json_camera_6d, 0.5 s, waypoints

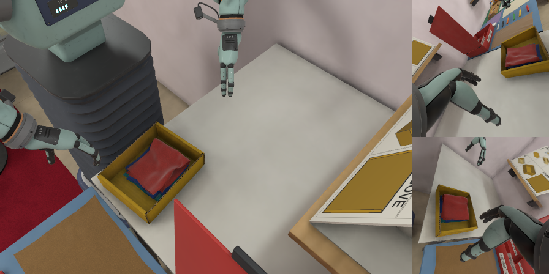R -272 45 674, 0 58 81, 100 -4 3, 79, tips 13 -7 104, 18 86 105, 3 85 105. L 48 -146 817, 1 60 80, -2 -80 60, 81, tips 13 8 104, 18 -87 105, 3 -87 106. Base. Camera 780, -1 -58 -81
{"right": {"position": [-0.272, 0.045, 0.674], "rotation": [-0.052, -0.811, 0.582, 0.999, -0.040, 0.034], "gripper": 0.079, "thumb": [0.013, -0.007, 0.104], "index": [0.018, 0.086, 0.105], "middle": [0.003, 0.085, 0.105]}, "left": {"position": [0.048, -0.146, 0.817], "rotation": [-1.000, 0.024, -0.009, -0.025, -0.802, 0.597], "gripper": 0.081, "thumb": [0.013, 0.008, 0.104], "index": [0.018, -0.087, 0.105], "middle": [0.003, -0.087, 0.106]}, "base": [0.000, 0.000, 0.000]}

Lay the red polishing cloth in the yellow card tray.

{"right": {"position": [-0.282, 0.053, 0.664], "rotation": [0.009, -0.813, 0.583, 1.000, 0.004, -0.010], "gripper": 0.081, "thumb": [0.013, -0.010, 0.104], "index": [0.018, 0.089, 0.105], "middle": [0.003, 0.089, 0.105]}, "left": {"position": [0.058, -0.157, 0.822], "rotation": [-0.997, 0.069, -0.036, -0.077, -0.810, 0.582], "gripper": 0.081, "thumb": [0.012, 0.011, 0.104], "index": [0.018, -0.089, 0.105], "middle": [0.003, -0.090, 0.106]}, "base": [0.000, 0.000, 0.000]}
